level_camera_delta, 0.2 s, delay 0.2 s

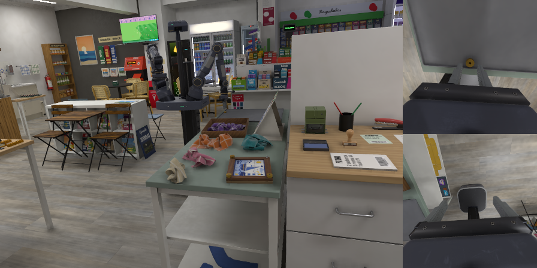R -349 270 2286, 0 100 0, -95 0 31, 110. L 179 520 2556, 0 100 0, -32 0 -95, 35. Base. Camera 576, -2 28 96, 100 8 0

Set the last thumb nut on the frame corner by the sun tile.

R500500500 L500521499500499500500 B500500500
